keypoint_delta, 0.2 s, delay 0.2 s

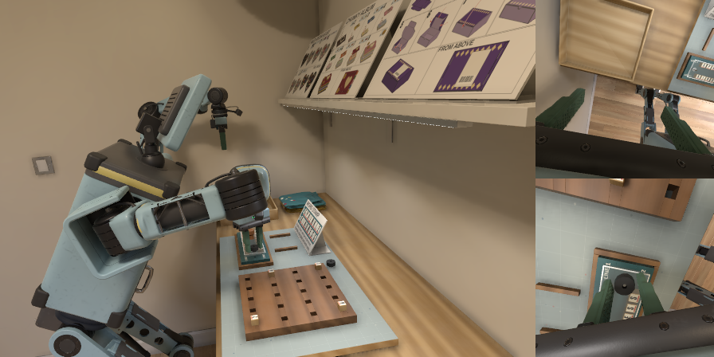R -82 472 1016, -1 100 0, -83 -1 -55, 34. L -208 203 1473, 0 100 0, 16 0 -99, 110. Base. Camera 554, -2 24 97, 100 8 0

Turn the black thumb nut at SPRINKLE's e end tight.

R500500499461500525540501478 L500500500 B500500500
